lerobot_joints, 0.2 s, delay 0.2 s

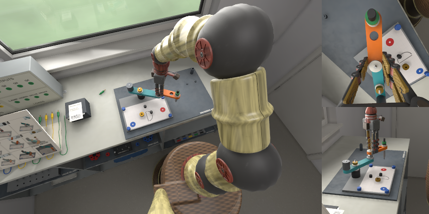R joints -16 5 33 102 1 40 -52, 504 136 144, 0 0 -100, -92 39 0, 37. Torso joints 255. Camera 39 187 875, 44 -5 -90, -10 -99 0
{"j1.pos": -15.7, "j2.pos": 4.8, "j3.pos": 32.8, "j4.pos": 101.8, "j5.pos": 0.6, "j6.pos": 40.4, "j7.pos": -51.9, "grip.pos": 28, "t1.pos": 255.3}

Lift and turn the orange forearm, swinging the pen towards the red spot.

{"j1.pos": -16.1, "j2.pos": 4.4, "j3.pos": 32.9, "j4.pos": 102.3, "j5.pos": 0.6, "j6.pos": 40.2, "j7.pos": -33.4, "grip.pos": 20, "t1.pos": 255.3}
